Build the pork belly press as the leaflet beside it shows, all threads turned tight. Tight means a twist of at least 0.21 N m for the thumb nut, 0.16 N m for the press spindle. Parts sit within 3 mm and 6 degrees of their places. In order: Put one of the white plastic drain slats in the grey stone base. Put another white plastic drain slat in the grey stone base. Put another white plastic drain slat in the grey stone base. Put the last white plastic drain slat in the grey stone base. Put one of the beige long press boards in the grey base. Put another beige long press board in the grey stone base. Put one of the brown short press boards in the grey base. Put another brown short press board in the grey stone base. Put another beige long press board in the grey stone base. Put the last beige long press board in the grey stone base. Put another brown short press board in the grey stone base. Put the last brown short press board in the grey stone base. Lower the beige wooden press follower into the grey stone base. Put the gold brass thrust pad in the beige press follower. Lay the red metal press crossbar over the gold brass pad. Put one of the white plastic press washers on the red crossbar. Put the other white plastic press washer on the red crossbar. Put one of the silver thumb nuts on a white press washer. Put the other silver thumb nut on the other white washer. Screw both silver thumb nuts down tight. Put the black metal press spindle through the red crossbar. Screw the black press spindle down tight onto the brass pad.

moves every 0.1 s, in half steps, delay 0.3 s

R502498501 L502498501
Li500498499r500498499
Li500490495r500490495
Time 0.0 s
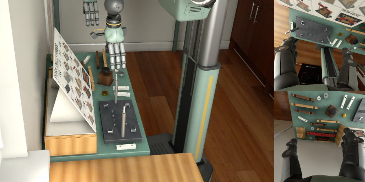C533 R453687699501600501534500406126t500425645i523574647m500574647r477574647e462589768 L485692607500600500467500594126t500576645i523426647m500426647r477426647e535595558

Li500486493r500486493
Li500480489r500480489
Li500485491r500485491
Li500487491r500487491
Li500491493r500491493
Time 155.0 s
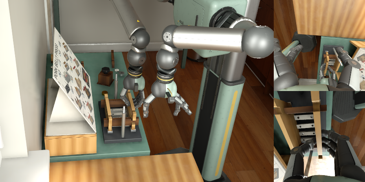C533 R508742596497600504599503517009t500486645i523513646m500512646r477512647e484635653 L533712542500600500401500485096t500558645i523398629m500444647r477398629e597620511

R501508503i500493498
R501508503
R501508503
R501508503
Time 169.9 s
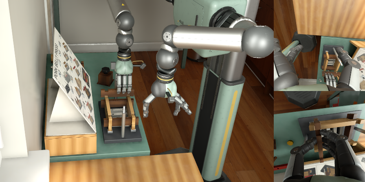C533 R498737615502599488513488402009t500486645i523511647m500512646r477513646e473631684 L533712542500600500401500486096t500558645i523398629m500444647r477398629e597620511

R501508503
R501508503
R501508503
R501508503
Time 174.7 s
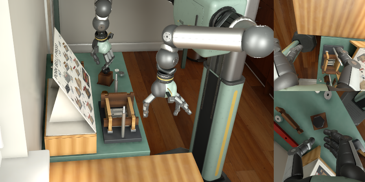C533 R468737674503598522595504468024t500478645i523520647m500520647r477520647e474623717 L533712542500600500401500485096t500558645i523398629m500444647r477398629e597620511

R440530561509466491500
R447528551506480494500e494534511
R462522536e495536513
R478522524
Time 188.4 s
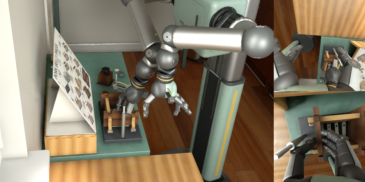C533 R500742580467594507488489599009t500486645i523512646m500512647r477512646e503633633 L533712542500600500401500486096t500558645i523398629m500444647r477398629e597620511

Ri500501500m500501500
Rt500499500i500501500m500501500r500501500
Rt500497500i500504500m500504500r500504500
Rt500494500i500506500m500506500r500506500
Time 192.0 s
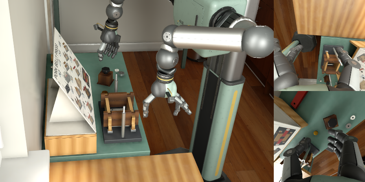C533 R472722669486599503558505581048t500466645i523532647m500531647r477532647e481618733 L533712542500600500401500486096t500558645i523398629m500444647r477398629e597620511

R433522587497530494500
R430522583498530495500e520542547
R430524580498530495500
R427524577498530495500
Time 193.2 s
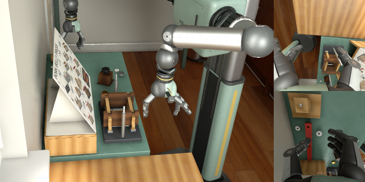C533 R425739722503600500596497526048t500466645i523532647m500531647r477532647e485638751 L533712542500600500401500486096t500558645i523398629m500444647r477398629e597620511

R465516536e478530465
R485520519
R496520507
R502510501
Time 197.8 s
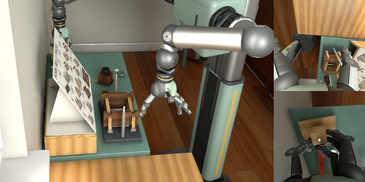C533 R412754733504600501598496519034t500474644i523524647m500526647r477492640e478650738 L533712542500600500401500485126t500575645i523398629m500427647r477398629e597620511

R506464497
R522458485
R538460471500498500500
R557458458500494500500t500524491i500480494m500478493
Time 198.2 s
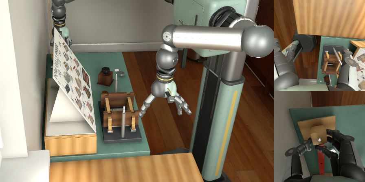C533 R412751733504600501598496519034t500475644i523524647m500526647r477492640e478648740 L533712542500600500401500486126t500576645i523398629m500426647r477398629e597620511

R569454444499486502500
R577450437499468502500
R580450436500450500500
R582450435500444500500
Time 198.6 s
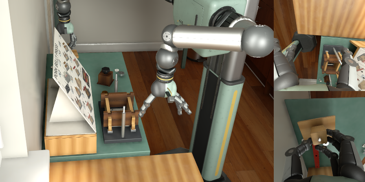C533 R424742724503600501597497524034t500475644i523524647m500526647r477492640e485642750 L533712543500600500401500485126t500576645i523398629m500426647r477398629e597620511

R580450436500444500500
R580450436500444500500
R581450434500444500500e504472500
R579452433500444500500e498460487
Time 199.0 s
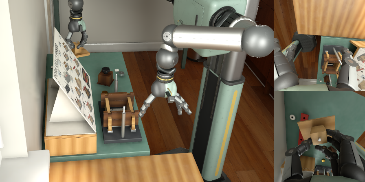C533 R440731710502600502580498560034t500475644i523524647m500526647r477492640e491639757 L533712542500600500401500485126t500576645i523398629m500426647r477398629e597620511

R576454430501444498500e491456479
R575456424501444498500e484452466
R572458421501444498500e479456459
R570462417501444498500e476448444
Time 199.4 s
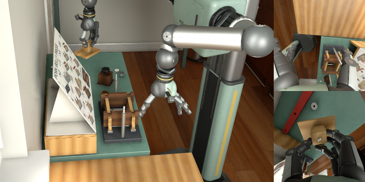C533 R457721696500600502548498588034t500475644i523524647m500526647r477492640e491632756 L533712542500600500401500485126t500576645i523398629m500426647r477398629e597620511

R564464414501444498500e476436430
R562468411500450500500e476440421
R559472407498458499500e477452413
R554474404499476497500e478460406
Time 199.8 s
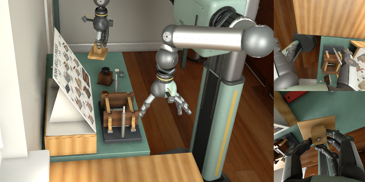C533 R472713678499600503507497600034t500475644i523524647m500526647r477492640e486620744 L533712542500600500401500485126t500576645i523398629m500426647r477398629e597620511

R548476403e479468400
R543480398e482474395
R539484398e487480393
R538488396e492486392
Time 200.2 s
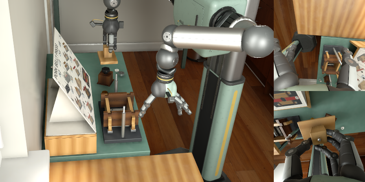C533 R483708657499600504487496599034t500475644i523524647m500526647r477492640e482610724 L533712542500600500401500485126t500576645i523398629m500426647r477398629e597620511

R533490397e500490394
R529494395e506496392
R525496395i500480493e510502392
R523502394e517506393
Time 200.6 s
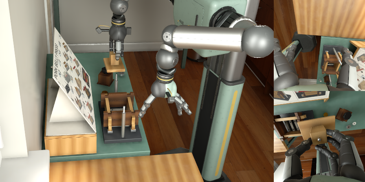C533 R491705633499600504488496599034t500475644i523524647m500526647r477492640e480606700 L533712542500600500401500485126t500576645i523398629m500426647r477398629e597620511

R523510399
R519532410
R515554426
R511568454
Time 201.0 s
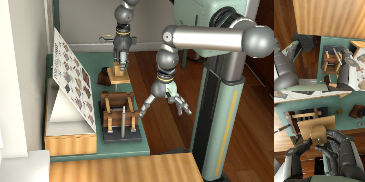C533 R496706610500600504488496599034t500475644i523524647m500526647r477492640e484607676 L534712542500600500401500485126t500576645i523398629m500426647r477398629e597620511

R505572478
R501558494
R501534503
R502514505
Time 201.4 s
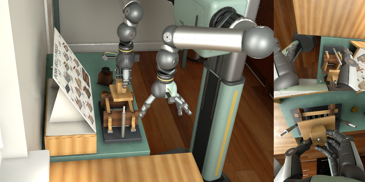C533 R499721598500600504488496599034t500475644i523524647m500526647r477492640e485617662 L533712542500600500401500485126t500576645i523398629m500426647r477398629e597620511

hold
R501498503
Rt500523492i500480492m500477492
hold
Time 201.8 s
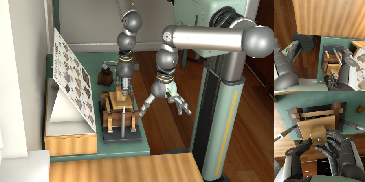C533 R499726598499600503488497599034t500475644i523524647m500526647r477492640e484620661 L534712542500600500401500486126t500576645i523398629m500426647r477398629e597620511

hold
hold
hold
R502498505
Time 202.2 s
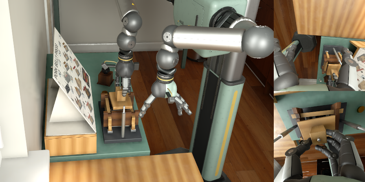C533 R498726597499600503488497599034t500474644i523523646m500525647r477492640e484620661 L533712542500600500401500485126t500576645i523398629m500426647r477398629e597620511

R501498507
hold
hold
hold
R499498502500502500500
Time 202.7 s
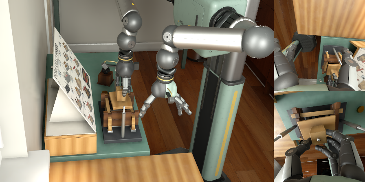C533 R498726598499600503488497599034t500474644i523523646m500525647r477492640e484620661 L533712542500600500401500486126t500576645i523398629m500426647r477398629e597620511

R497498501501506498500
R498500504503508499500
R498500504503506499500
R499502502
R501506503
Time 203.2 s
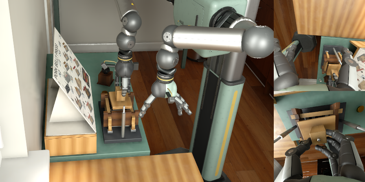C533 R498726598500600504491496599034t500474644i523523646m500525647r477492640e484621661 L534712542500600500401500486126t500576645i523398629m500426647r477398629e597620511

R503508504
R503508504
R501508503
R501508503
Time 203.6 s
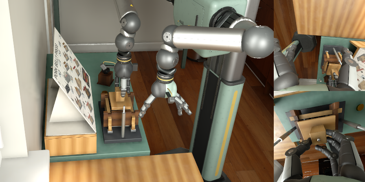C533 R498727598501600505492495600034t500474644i523523646m500525647r477492640e484622660 L533712542500600500401500485126t500576645i523398629m500426647r477398629e597620511

R501508503
R501508503
R501508503
R501508503
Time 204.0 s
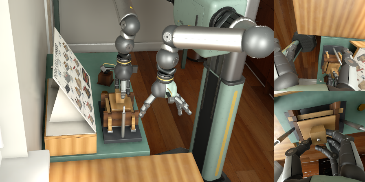C533 R498730598501600505492495600034t500474644i523523646m500525647r477492640e484623660 L533712542500600500401500486126t500576645i523398629m500426647r477398629e597620511

R501508503
R501508503
R503506504
R503502504
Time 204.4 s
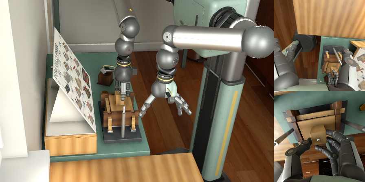C533 R497732598501600505492495600034t500474644i523523646m500525647r477492640e483625659 L533712542500600500401500485126t500576645i523398629m500426647r477398629e597620511

hold
hold
R501508503
R501520503
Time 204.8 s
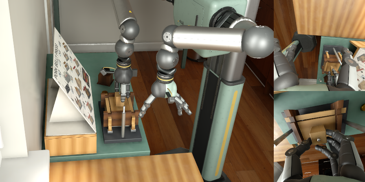C533 R498733598501600505492495600034t500474644i523523646m500525647r477492640e483625659 L533712542500600500401500485126t500576645i523398629m500426647r477398629e597620511

R501526503
R499526502500502500500
R500532504t500526490i500483494m500481494
R501534507t500529490i500485496m500483495
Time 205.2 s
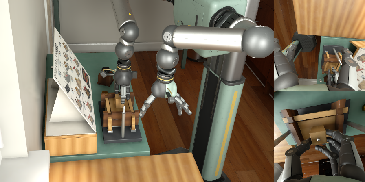C533 R498737598501600505492495600034t500472645i523522645m500524646r477492640e483628658 L534712542500600500401500485126t500576645i523398629m500426647r477398629e597620511

R500532509498500499500
R499530511t500530489i500487497
R498524512
R498524512t500532487i500488498m500485497
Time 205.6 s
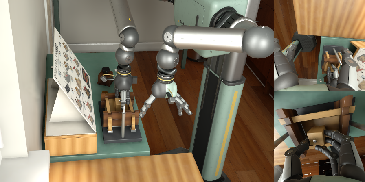C533 R498742597500600505493495600035t500469646i523520644m500522645r477492640e483632656 L534712542500600500401500485126t500576645i523398629m500426647r477398629e597620511

hold
hold
hold
hold
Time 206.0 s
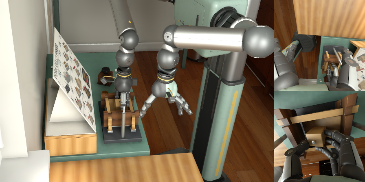C533 R498744597500600505493495600036t500470645i523521645m500523645r477492640e483633656 L534712542500600500401500485126t500576645i523398629m500426647r477398629e596620511

hold
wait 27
R500500513498500499500e496496507
R500482513496500503500e494484515
R500454513492500507500e494468524
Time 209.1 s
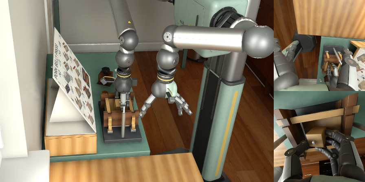C533 R498744597500600505493495600036t500470645i523522645m500524645r477492640e483633656 L534712542500600500401500485126t500576645i523398629m500426647r477398629e596620511

R502432513490500510500i500483494m500481494e499450527
R504428509492500511500t500525490i500481493m500478493
R504436505494500508500
R505460498495500504500
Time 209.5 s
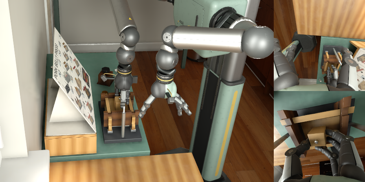C533 R497737598496600501494498600034t500475644i523525647m500527647r477492640e483625660 L533713542500600500401500486126t500576645i523398629m500426647r477398629e597620511

R506480494498500504500
R505492496
Ri500479493m500476492
hold
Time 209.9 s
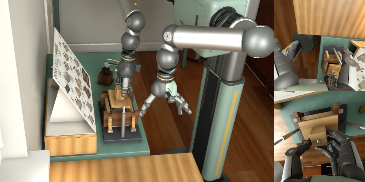C533 R498726598491600497494503600034t500475643i523525647m500527648r477492640e484619662 L534712542500600500401500486126t500576645i523398629m500426647r477398629e597620511

hold
R503498504t500523492
hold
hold
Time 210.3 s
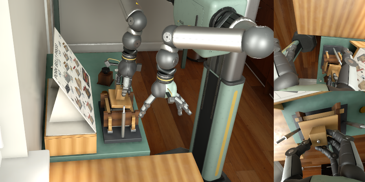C533 R499726597490600497494502600034t500475643i523525647m500527647r477492640e484619662 L534712542500600500401500485126t500576645i523398629m500426647r477398629e597620511

hold
hold
R502500505
R501500507
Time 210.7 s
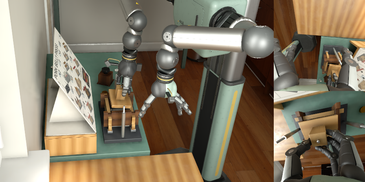C533 R499726597491600497494502600034t500475644i523524647m500527647r477492640e484619662 L533712542500600500401500486126t500576645i523398629m500426647r477398629e597620511

R501502507502502501500
R501502507
R502502505
R502500505
R502502505
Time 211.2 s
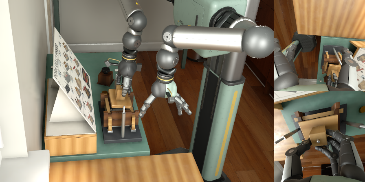C533 R499727598490600498494502600034t500475644i523524647m500527647r477492640e484619661 L533712542500600500401500485126t500576645i523398629m500426647r477398629e597620511

R501504503
R501506503t500523492i500479492m500476491
R501508503
R501508503
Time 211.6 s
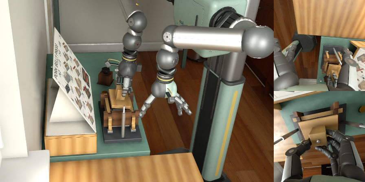C533 R499727598490600498494502600034t500475644i523524647m500527647r477492640e484620661 L533712542500600500401500485126t500576645i523398629m500426647r477398629e597620511

R501508503
R503510504
R501498503
R501492503t500526490i500482493m500479493
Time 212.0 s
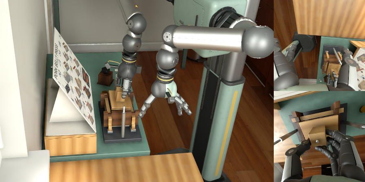C533 R499729598490600498494501600034t500474644i523523646m500526647r477492640e484621661 L533712542500600500401500485126t500576645i523398629m500426647r477398629e597620511

hold
hold
hold
hold
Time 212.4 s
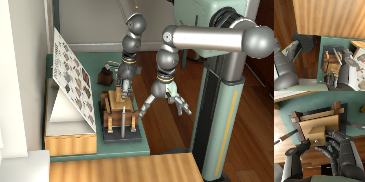C533 R499729598490600498494501600034t500473645i523522646m500525646r477492640e484621661 L533712542500600500401500485126t500576645i523398629m500426647r477398629e597620511

R503500504
R503502504502498501500
hold
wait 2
R500494504
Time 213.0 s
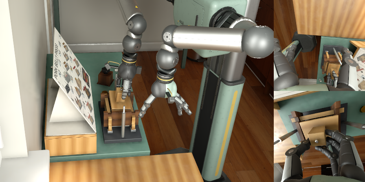C533 R499730598490599499494501600034t500473645i523522646m500525646r477492640e484621660 L533712542500600500401500486126t500576645i523398629m500426647r477398629e597620511

R500490504
R502492501
R503496499
hold
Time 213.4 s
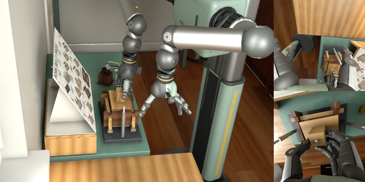C533 R499729598490599499494500600034t500473645i523522646m500525646r477492640e484621660 L533712542500600500401500485126t500576645i523398629m500426647r477398629e597620511

hold
hold
hold
R501502503
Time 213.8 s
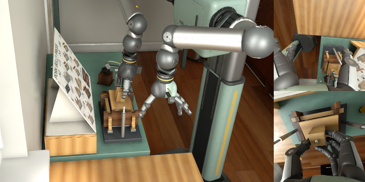C533 R499729598490599499494500600034t500473645i523522646m500525646r477492640e484621660 L533712542500600500401500485126t500576645i523398629m500426647r477398629e597620511

R501506503498502499500
R502508501
R501508503
R503510504
R503494504
R503492504
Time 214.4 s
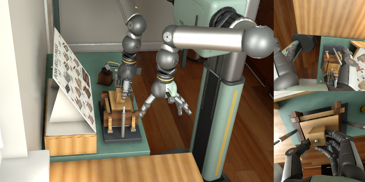C533 R499730598490600498494501600035t500473645i523522646m500525646r477492640e484622660 L533712542500600500401500485126t500576645i523398629m500426647r477398629e597620511

hold
Rt500525491i500481493
hold
hold
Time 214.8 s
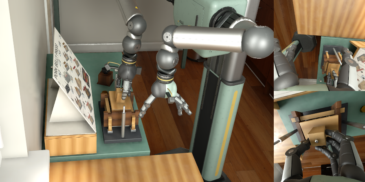C533 R499730598490600499494501600035t500473645i523522646m500525646r477492640e484622660 L534712542500600500401500485126t500576645i523398629m500426647r477398629e597620511

R501500503
R501502503499498502500
hold
hold
hold
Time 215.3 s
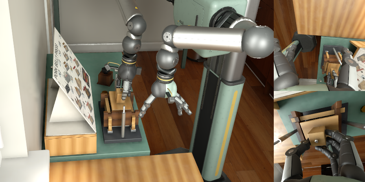C533 R499730598490600498494501600035t500473645i523522646m500525646r477492640e484622660 L533712542500600500401500486126t500576645i523398629m500426647r477398629e597620511

R502494505
R502490505
R500492504
R499496502
hold
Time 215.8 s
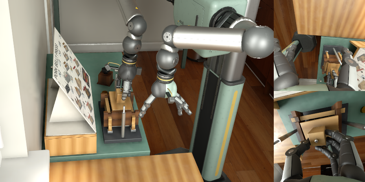C533 R499730598490599499494501600035t500473645i523522646m500525646r477492640e484622660 L533712542500600500401500485126t500576645i523398629m500426647r477398629e597620511

hold
R501498503
hold
hold
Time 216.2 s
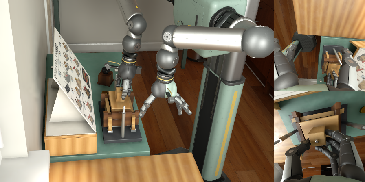C533 R498730598490599498494501600035t500473645i523522646m500525646r477492640e484621660 L533712542500600500401500485126t500576645i523398629m500426647r477398629e597620511

R501502503
R501504503
R501506503
R501508503
R501498503
R503494504
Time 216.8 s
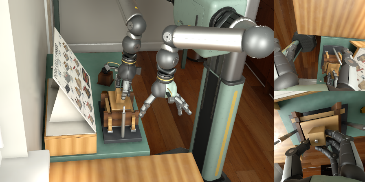C533 R498731598490599498493501600035t500473645i523522646m500525646r477492640e484622660 L533712542500600500401500485126t500576645i523398629m500426647r477398629e597620511

hold
R501498503
hold
hold
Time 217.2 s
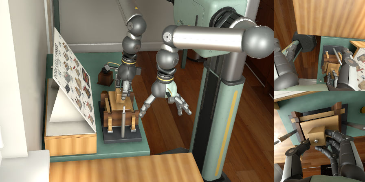C533 R498730598490599499493501600035t500473645i523522646m500525646r477492640e484622660 L534712542500600500401500485126t500576645i523398629m500426647r477398629e597620511

R501500503500502500500
R501502503
R501502503498500499500
hold
R503500504
hold
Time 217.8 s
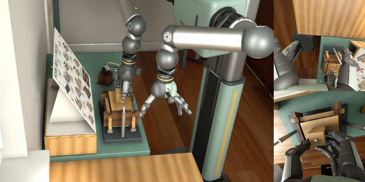C533 R498731598490600499494500600035t500473645i523522646m500525646r477492640e484622660 L533712542500600500401500486126t500576645i523398629m500426647r477398629e597620511

hold
hold
R503494504
R503490504
Ri500481492
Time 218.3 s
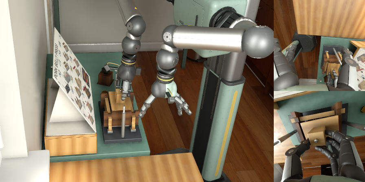C533 R498731598491600499494501600035t500472645i523522646m500525646r477492640e484622660 L534712542500600500401500486126t500576645i523398629m500426647r477398629e597620511

R504496502
hold
hold
hold
